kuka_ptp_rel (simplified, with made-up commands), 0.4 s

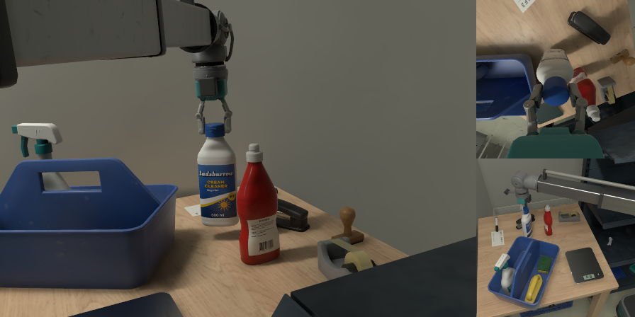R joints -57 268 268 0 -90 -1, 604 854 238, 0 0 -100, 85 -52 0, 39. Torso joints 714. Camera 282 -23 400, 38 90 -24, 91 -40 -7

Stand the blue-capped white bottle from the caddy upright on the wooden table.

GRIP(29.6)
SET_torso({t1 -20.7})
